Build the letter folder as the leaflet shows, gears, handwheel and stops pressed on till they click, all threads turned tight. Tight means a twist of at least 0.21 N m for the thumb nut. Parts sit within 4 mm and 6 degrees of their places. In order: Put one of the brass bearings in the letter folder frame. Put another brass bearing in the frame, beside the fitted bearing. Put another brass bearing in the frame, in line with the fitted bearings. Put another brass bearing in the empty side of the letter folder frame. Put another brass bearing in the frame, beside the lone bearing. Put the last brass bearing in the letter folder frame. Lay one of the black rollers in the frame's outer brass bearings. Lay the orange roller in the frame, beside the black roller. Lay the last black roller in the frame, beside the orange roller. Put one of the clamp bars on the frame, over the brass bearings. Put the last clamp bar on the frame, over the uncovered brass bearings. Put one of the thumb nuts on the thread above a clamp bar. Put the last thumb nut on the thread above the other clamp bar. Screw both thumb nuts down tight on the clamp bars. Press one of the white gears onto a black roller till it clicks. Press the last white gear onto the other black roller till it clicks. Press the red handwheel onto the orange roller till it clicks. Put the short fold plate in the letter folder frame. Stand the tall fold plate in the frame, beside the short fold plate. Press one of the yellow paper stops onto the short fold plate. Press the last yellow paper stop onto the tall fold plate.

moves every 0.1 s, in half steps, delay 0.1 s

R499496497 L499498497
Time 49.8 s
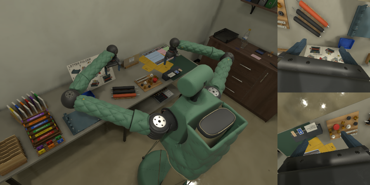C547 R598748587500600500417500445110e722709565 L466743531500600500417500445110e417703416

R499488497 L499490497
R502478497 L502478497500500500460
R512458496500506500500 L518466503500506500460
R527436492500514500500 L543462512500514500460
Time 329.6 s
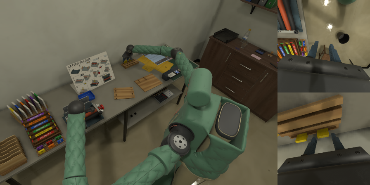C547 R488806661476593529423500436050e614724593 L435741387500600499547499412036e469707267

R501508498
hold
hold
R501496498500500500460
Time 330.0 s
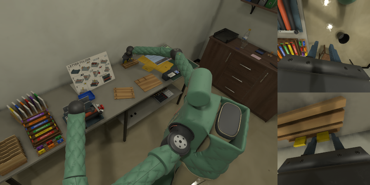C547 R488807661476593529423500436050e614725593 L435741387500600499547499412036e469707267

R501496498500500500460
R501496498500500500460
R503496499500500500490
R503496499500500500490
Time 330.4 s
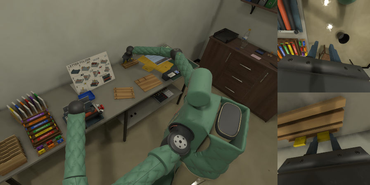C547 R488807661476593529423500436039e614725593 L435741387500600499547499412036e469707267

R502496497500500500490
hold
R501496498
hold
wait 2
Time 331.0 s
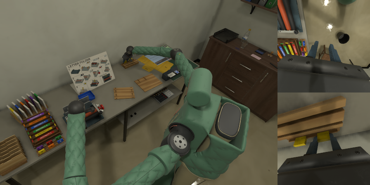C547 R488807661476593529423500436039e614725593 L435741387500600499547499412036e469707267

hold
hold
R501496496
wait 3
R502482497
R502466497
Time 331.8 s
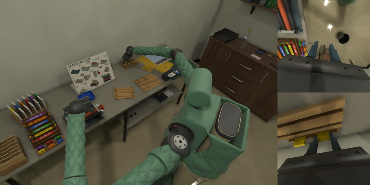C547 R488807660476593529423500436039e614725593 L435741387500600499547499412036e469707267

R501440488499504502500
R498422472496510502500e496468499
R493410439491522503500e494464501
R489416407483534503500e493470500
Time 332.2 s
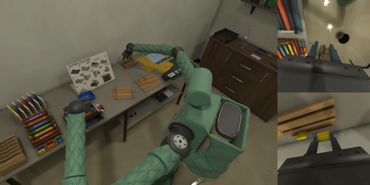C547 R487792654477593528418497443039e617718594 L435741387500600499547499412036e469706267

R484436382481544504500e487482498
R478452373478550504500e478484497
R476466366478554504500e467488494 Le490504510
R472468364478556504500e460488494
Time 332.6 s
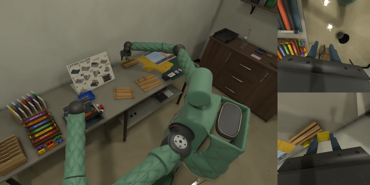C547 R482781626483596521403487480039e617713594 L435741387500600499547499412036e469706267

R471474366480554501500e454494493
R467472365480556501500e441492491
R464474366481556499500e433490488
R464478368481556499500
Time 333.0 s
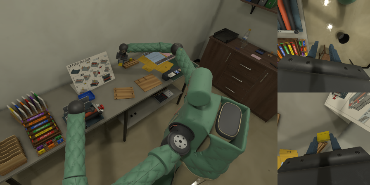C547 R475776599489599514403487521039e609711592 L435741387500600499547499412036e469707267

R460476368482558497500
R459480370483558496500
R455480372485558494500
R451480374485558494500e410496472
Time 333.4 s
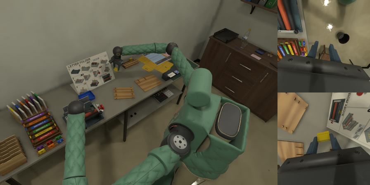C547 R467773575496600506417493555039e596709589 L434741387500600499547499412036e469707267

R449482373487558494500e402494466
R447482376488560492500e402492462
R446484378488560492500
R442484380490558490500
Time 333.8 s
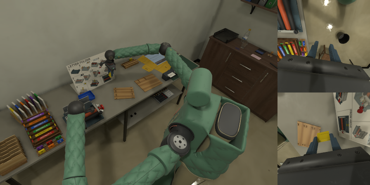C547 R455770549502600498447503585039e577707582 L434742386501600499547499412036e469707267

R440486383491558489500
R435486380492560487500
R433488383492560487500e388502430
R433490386493558485500e394498424
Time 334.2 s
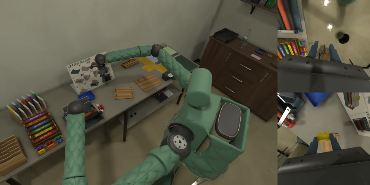C547 R440767522510599489492512599039e557707571 L434741386501600499547499412036e469707267

R429490388496558485500e394504417
R426492388497556483500e391512408
R422490388497556483500e392508399
R421498389498558482500e390516388
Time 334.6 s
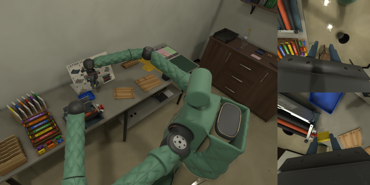C547 R426766501515597482529513595039e537706554 L434741386500600499547499412036e469706267

R419502393499556480500e393522377
R419512395499554480500e394528368
R422532405501552481500
R429550417503546482500
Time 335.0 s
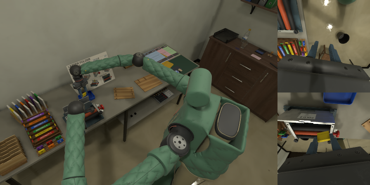C547 R408770480521594475564506577039e519709532 L434741386501600499547499412036e469706267

R447570436502534487500
R468574461500522493500
R487560486499510497500
R498536499
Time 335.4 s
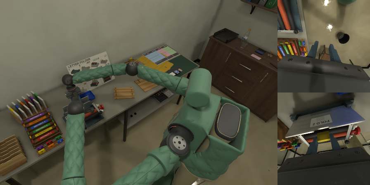C547 R400784470524593471577500564039e511719517 L434742387501600499547499411036e468706267

R503516502
hold
hold
hold
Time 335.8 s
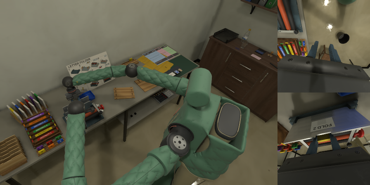C547 R399786470524593471577500564039e510720516 L434741386500600499547499412036e469706267

hold
hold
R506498502
R507498505
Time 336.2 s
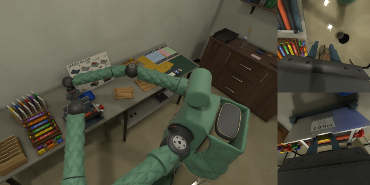C547 R399786470524593471577500564039e510720516 L434741386501600499547499412036e469706267

R505496503500502500500
hold
R504496501
hold
R503498502 Le494514505
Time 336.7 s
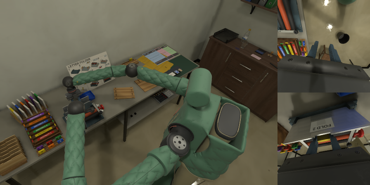C547 R400786471524593471577500563039e511720517 L434741386500600499547499412036e469706267

R505502503501498498500
R507510505499498497500
R505512503
R504518501
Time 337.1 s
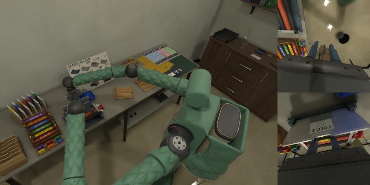C547 R400789471525592471577499564039e510722516 L434741387500600499547499412036e468707268

R504518501
R504520501
R504520501
R504524501
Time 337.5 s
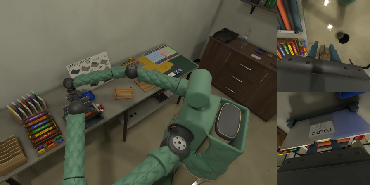C547 R400791471525592470577500564039e510723516 L435741386500600499547499412036e468707267

R504526501
hold
hold
hold
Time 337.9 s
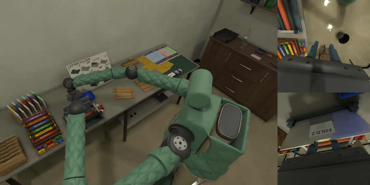C547 R400791471525592470577500564039e510724515 L435741386500600499547499412036e468707268

R504516501
R504508501
R504498501
R506490499
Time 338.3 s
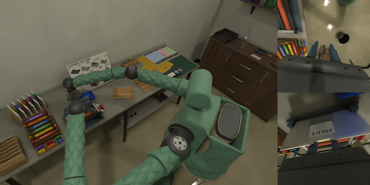C547 R400790471526592470577500564039e510724515 L434742387501600499547499412036e468708268

R506488499
hold
hold
hold
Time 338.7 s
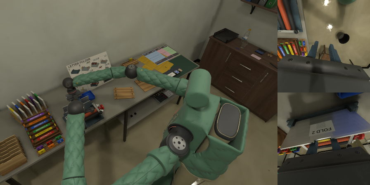C547 R400789471525592471577499564039e510722516 L434741386500600499547499412036e468707267

R504500501
R503506502500500500510
R503504502500500500509
hold
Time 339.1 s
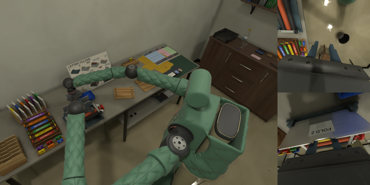C547 R400791471525592471577499564048e510723516 L434741387500600499547499412036e468707267

hold
hold
R503484499
R504468501
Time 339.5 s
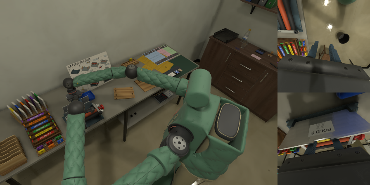C547 R400789471525592471577499564048e510723516 L434741387500600499547499412036e468707267

R512438508501496503500
R524418521499490504503
R550412551499476512500
R576430579497462518500
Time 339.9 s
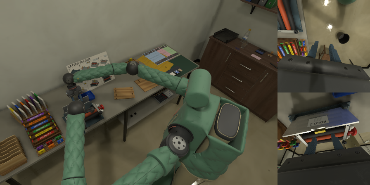C547 R405776476524593473571502570051e515714525 L434742386501600499547499411036e468707268

R592454602498454520500
R596476610498448520500
R597490613500446522500
R594496611501444520500
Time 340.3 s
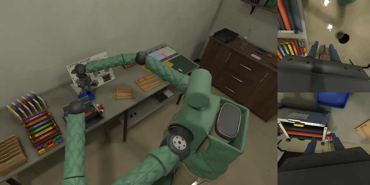C547 R423770498517596480541512590051e534709551 L435741387500600499547499412036e469708267

R591496614502444518500
R590496616503444517500
R588496622503444517500e595502573
R586496622504442515500e592498564
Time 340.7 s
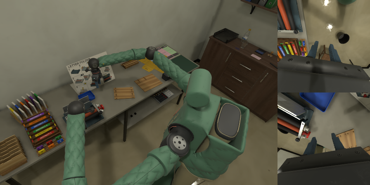C547 R441769521511599487501513599051e556709570 L434741386501600499547499412036e469708267

R583498623507442515500
R580500623507442515500
R576504623508444513500
R577504628509442511500
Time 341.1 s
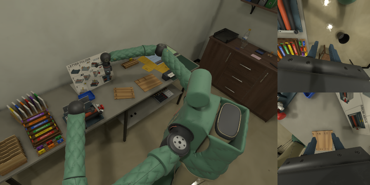C547 R460770550503600497455504589051e579709583 L434741387500600499547499412036e469708267

R573504626510442510500e584506534
R568504630512442508500e584506529
R567506631512442508500e582508525
R565508635513442506500e576510521
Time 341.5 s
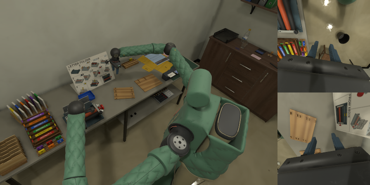C547 R473772577496600504423495564051e599710590 L434741387500600499547499412036e469708267

R560508634514442505500
R558510635515442506500
R556512634517444504500
R555512638518442503500e553510508
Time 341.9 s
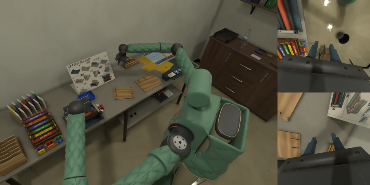C547 R484774601491599511406487532051e616712593 L434741387500600499547499412036e469708267

R551512637519442501500e545508505
R548512638519444501500e537510503
R545516638520444499500e525516503
R542516640521444498500e516516501
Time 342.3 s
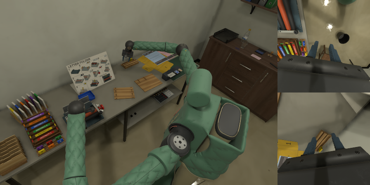C547 R495778634483597520402486485051e627714594 L435741387500600499547499412036e469708267

R538518635521448498500e506516499
R535520636524448497500e496516499 Le491500513
R533532635525450495500e486524500
R527542626522452496500e472522498
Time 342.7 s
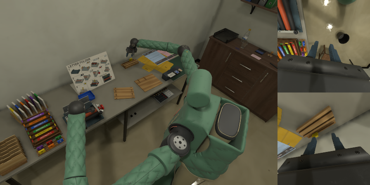C547 R501782658478594527412493453051e630717594 L434741387500600499547499412036e469708267

R522566598518464495500
R513572565514476497500
R506560531508486498500
R502540508
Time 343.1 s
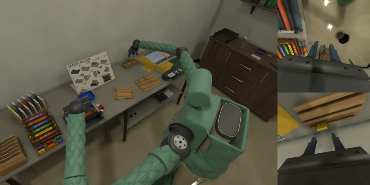C547 R504797674475592530423500436051e627722594 L435741387500600499547499412036e469707267

R499516497
hold
hold
hold
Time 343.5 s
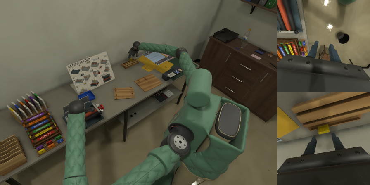C547 R504799674474592531423500436051e626723594 L435741387500600499547499412036e469707267

R499496497
hold
R498496496
R497494493
R497494493
